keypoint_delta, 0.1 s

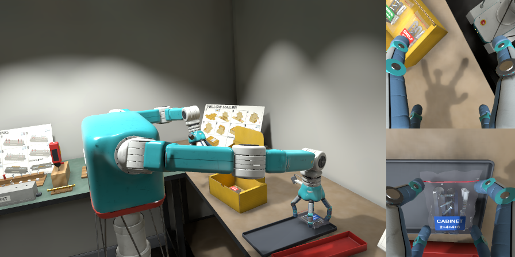R 364 605 947, 0 100 0, 92 0 -39, 86, tips 0 -51 123, 48 0 123, 0 48 123, -50 0 123. L 0 499 1334, 17 94 -29, -85 -1 -52, 126, tips 0 73 123, 73 0 123, 0 -73 123, -73 0 123. Base. Camera 1461, -2 26 97, 100 8 0

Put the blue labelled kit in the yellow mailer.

R500472500513499494485499506t500528496i458500488m499457488r545500488 L499500500501500500501499500t500500500i500500500m500500500r500500500 B500500500
